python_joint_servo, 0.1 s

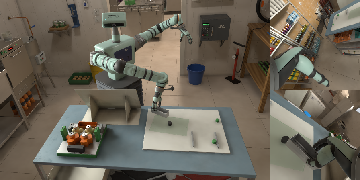R joints 99 28 -106 63 -131 111 -81, 583 -159 101, 1 1 -100, 15 -99 0, 32, tips 13 17 104, 20 61 105, 5 61 105. L joints -30 92 62 111 123 -95 46, 360 472 329, 0 0 -100, -100 0 0, 81, tips 13 10 103, 18 -89 104, 3 -89 105. Torso joints 301. Base. Camera 1388 -1046 1003, -64 56 -53, 69 71 -9
right.servo_j([1.729, 0.483, -1.847, 1.092, -2.282, 1.932, -1.408])
right.gripper.move(0.032)
right.move_thumb(0.013, 0.017, 0.104)
right.move_index(0.020, 0.061, 0.105)
right.move_middle(0.005, 0.061, 0.105)
left.servo_j([-0.525, 1.606, 1.076, 1.944, 2.149, -1.658, 0.802])
left.gripper.move(0.081)
left.move_thumb(0.013, 0.010, 0.103)
left.move_index(0.018, -0.089, 0.104)
left.move_middle(0.003, -0.089, 0.105)
torso.move(0.301)
base.move(0.000, 0.000, 0.000)

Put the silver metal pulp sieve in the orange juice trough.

right.servo_j([1.730, 0.531, -1.867, 1.073, -2.250, 1.997, -1.378])
right.gripper.move(0.017)
right.move_thumb(0.016, 0.044, 0.096)
right.move_index(0.019, 0.048, 0.102)
right.move_middle(0.004, 0.048, 0.101)
